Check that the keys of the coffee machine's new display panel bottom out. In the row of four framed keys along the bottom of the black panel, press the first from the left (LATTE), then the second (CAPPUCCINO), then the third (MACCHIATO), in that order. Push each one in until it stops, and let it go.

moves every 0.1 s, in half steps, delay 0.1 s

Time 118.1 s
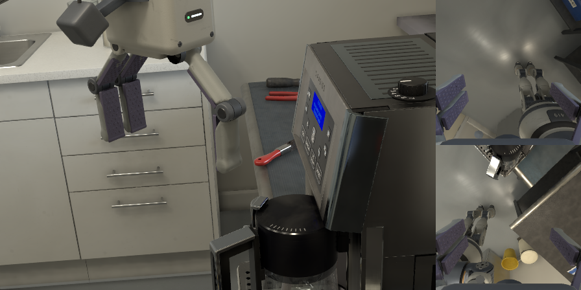C523 R482550375500600500572500431120e428528356 L382577471500600500573500431120e318542462

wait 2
Re503498488
hold
R503502510502504496460e500496484
R509506527507510491460
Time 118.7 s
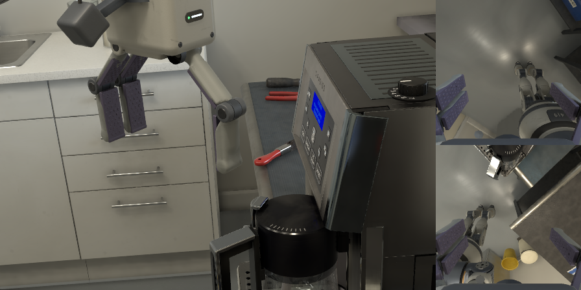C523 R482551375500600500572500431117e428528355 L382577471500600500573500431120e318542462

R514512554512516483460
R522518579514522477460
R528522600517526474460
R531524606519526474460
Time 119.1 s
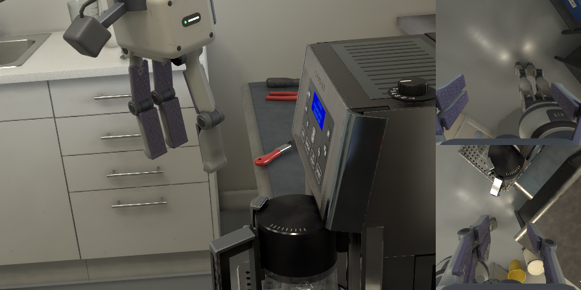C523 R486554388514599507562497422035e424527358 L381577471500600500573500431120e318542462

R531524608519528474464
R531524606519528472500
R531524606519528472500
R531524606521526472500
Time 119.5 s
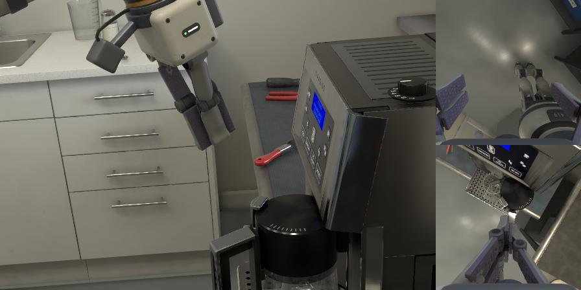C523 R491558405530595513549497413000e421529365 L382577471500600500573500431120e318542462

R531524606521526472500
R531522604519526472500
R530520600519526472500
R525518589519526472500e489530545
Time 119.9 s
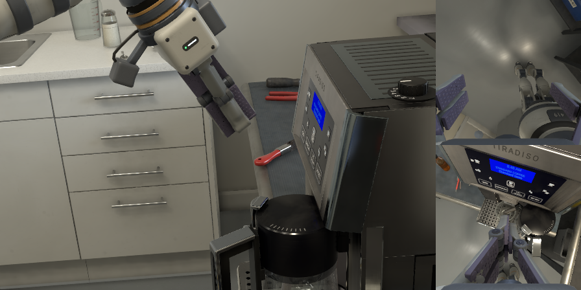C523 R497563427550585517531501405000e418536378 L382577471500600500573500431120e318542462

R520516573519524474500e491520531
R516512556516520478500e491516523
R512506538512514485500e496510518
R506504521e499508508
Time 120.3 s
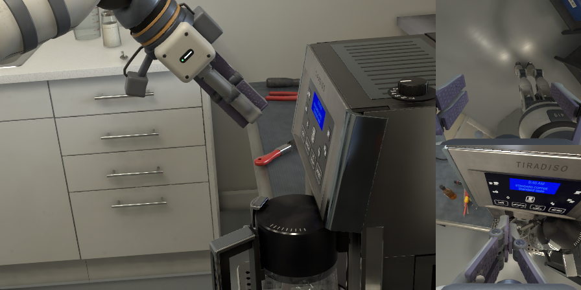C523 R501565438563575517518507402000e417540383 L381577471500600500573500431120e318542462

hold
hold
hold
hold
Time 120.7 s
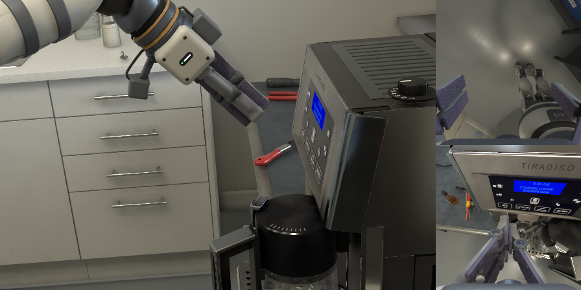C523 R501565439564575518517508402000e417540384 L382577471500600500573500431120e318542462

hold
R511522507e510502501
R522546516e522508502
R540564522e544516505
R550566523e554524506
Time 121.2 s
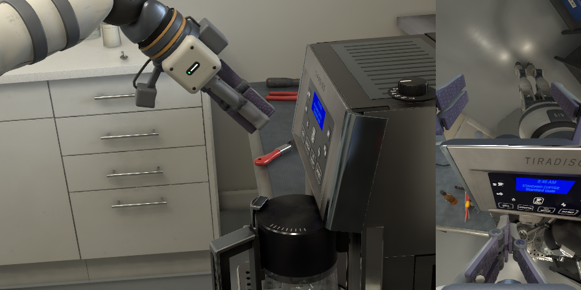C523 R503570441564575518517508402000e419541384 L381577471500600500573500431120e318542462

R546546517e546524505
R535524508e534518502
R526508501
R522506500
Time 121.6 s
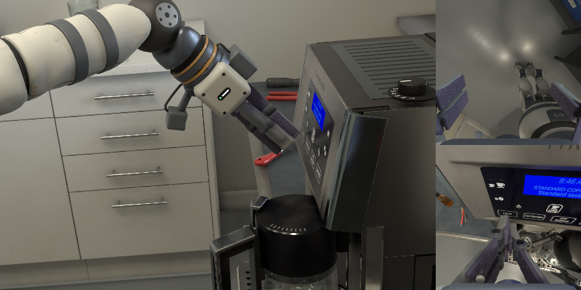C523 R512578443564575517517508402000e429546385 L381577471500600500573500431120e318542462

R518504502
R516504502
R504502500
R490498497
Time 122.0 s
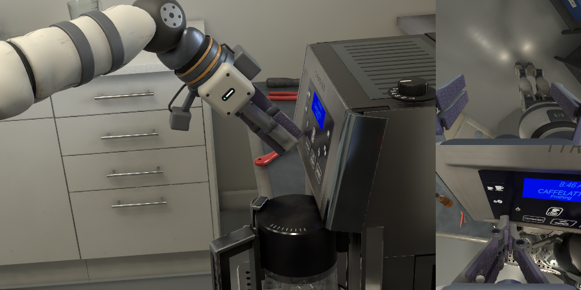C523 R512578443564575517517508402000e430547385 L381577471500600500573500431120e318542462

R482496482
R478494463
R485494450
R499500452
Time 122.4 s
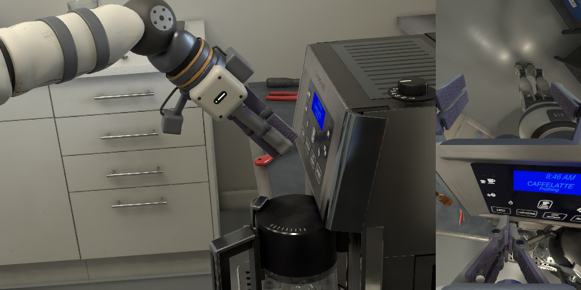C523 R509577438565574518518508402000e423540381 L381577471500600500573500431120e318542462

R516504465
R522504482
R525504493
R522504498
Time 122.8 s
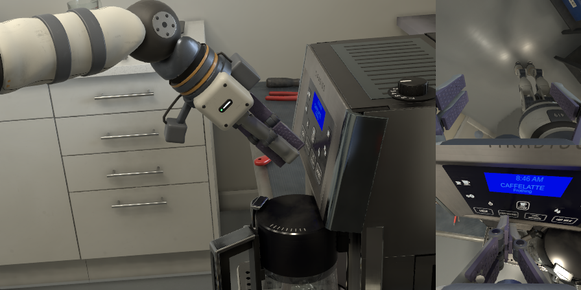C523 R511578433564575518518508402000e423538379 L382577471500600500573500431120e318542462

R518504500
hold
R504500498
R490498495
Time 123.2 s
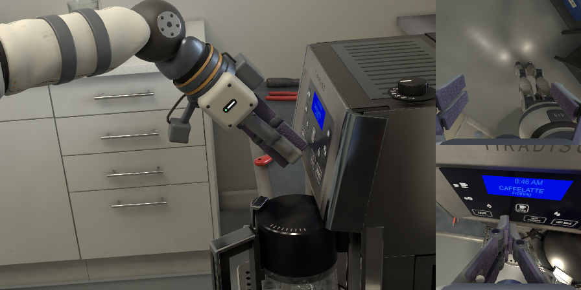C523 R512578433564575518518508402000e425539379 L381577471500600500573500431120e318542462

R482496480
R478496461
R487496452
R501500454
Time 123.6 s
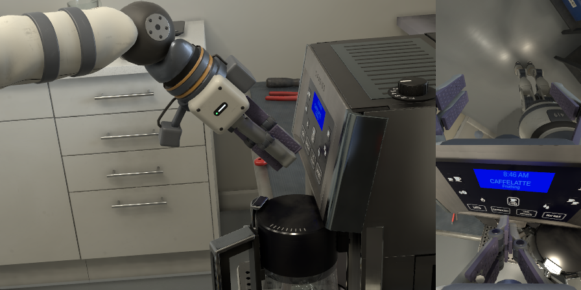C523 R509577429565574518518508402000e421536377 L381577471500600500573500431120e318542462

R516504467
R522506480
R527504493
R526504499
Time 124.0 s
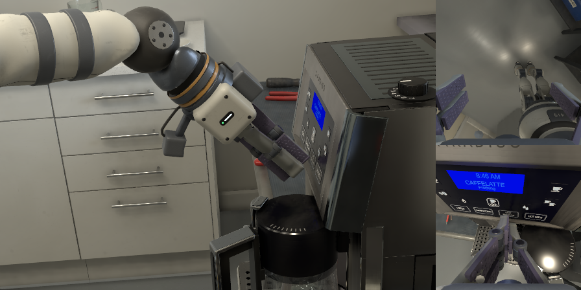C523 R512578423564575518518508402000e421533373 L381577471500600500573500431120e318542462

R520504500
hold
hold
hold
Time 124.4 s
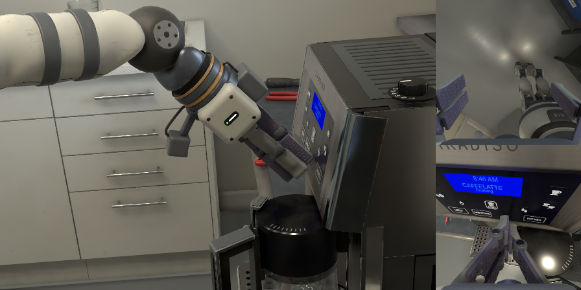C523 R512578423564575518518508402000e422534373 L381577471500600500573500431120e318542462

hold
R502500500
R480494502500500498540
R453482511500500498540
